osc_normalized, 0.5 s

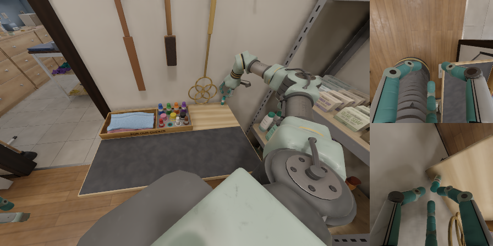R 506 -680 99, 28 -16 -95, 0 99 -16, 28, tips 0 -22 147, 19 11 146, -19 11 146. L 390 300 145, 18 1 -98, 98 1 18, 48, tips 0 32 147, 27 -16 147, -28 -16 147. Base. Head -36 46. Camera 90 -48 545, 56 -40 -72, -58 -81 0

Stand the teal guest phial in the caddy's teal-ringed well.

[0.014, 0.012, -0.010, 0.000, 0.000, 0.000, 0.60, 0.000, 0.000, 0.000, 0.000, 0.000, 0.000, 0.000, 0.000, 0.000, 0.000, 0.000, 0.000, 0.000, 0.000, 0.000, 0.32, 0.000, 0.000, 0.000, 0.000, 0.000, 0.000, 0.000, 0.000, 0.000, 0.000, 0.000, 0.000, 0.000, 0.000]
